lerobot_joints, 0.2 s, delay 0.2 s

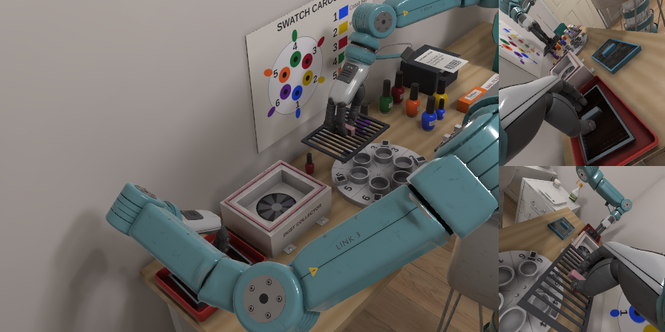R joints 91 28 -91 97 -81 52 153, 456 -1 135, 0 0 -100, -1 100 0, 10, tips 16 34 124, 21 59 125, 5 60 125. L joints 42 49 -21 71 90 -95 -88, 469 388 48, 0 0 -100, -1 100 0, 34, tips 15 -21 124, 21 -72 125, 4 -69 125. Torso joints 290. Camera -111 748 808, 59 -50 -63, -70 -71 -9
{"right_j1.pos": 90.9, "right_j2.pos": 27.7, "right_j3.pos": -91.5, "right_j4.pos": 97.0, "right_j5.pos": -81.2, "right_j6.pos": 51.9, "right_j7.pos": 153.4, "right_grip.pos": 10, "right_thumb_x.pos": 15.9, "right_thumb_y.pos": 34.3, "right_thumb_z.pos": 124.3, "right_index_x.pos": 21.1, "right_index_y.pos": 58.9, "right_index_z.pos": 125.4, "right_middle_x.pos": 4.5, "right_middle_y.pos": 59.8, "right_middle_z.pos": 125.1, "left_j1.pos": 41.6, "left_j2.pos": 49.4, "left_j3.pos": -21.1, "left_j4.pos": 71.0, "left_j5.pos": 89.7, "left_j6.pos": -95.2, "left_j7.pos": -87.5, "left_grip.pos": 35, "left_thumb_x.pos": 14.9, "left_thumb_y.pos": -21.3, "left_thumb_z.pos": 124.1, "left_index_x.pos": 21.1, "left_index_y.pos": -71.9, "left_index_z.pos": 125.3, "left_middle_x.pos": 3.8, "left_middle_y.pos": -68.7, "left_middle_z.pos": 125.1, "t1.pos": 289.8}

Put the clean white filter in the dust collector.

{"right_j1.pos": 90.8, "right_j2.pos": 27.7, "right_j3.pos": -91.5, "right_j4.pos": 97.0, "right_j5.pos": -81.2, "right_j6.pos": 51.8, "right_j7.pos": 153.4, "right_grip.pos": 0, "right_thumb_x.pos": 15.9, "right_thumb_y.pos": 42.3, "right_thumb_z.pos": 122.2, "right_index_x.pos": 20.3, "right_index_y.pos": 52.5, "right_index_z.pos": 123.6, "right_middle_x.pos": 4.6, "right_middle_y.pos": 57.6, "right_middle_z.pos": 124.2, "left_j1.pos": 36.8, "left_j2.pos": 55.4, "left_j3.pos": -16.3, "left_j4.pos": 89.4, "left_j5.pos": 95.7, "left_j6.pos": -96.3, "left_j7.pos": -73.7, "left_grip.pos": 39, "left_thumb_x.pos": 14.9, "left_thumb_y.pos": -20.2, "left_thumb_z.pos": 124.1, "left_index_x.pos": 21.2, "left_index_y.pos": -73.1, "left_index_z.pos": 125.3, "left_middle_x.pos": 3.8, "left_middle_y.pos": -72.3, "left_middle_z.pos": 125.1, "t1.pos": 290.4}
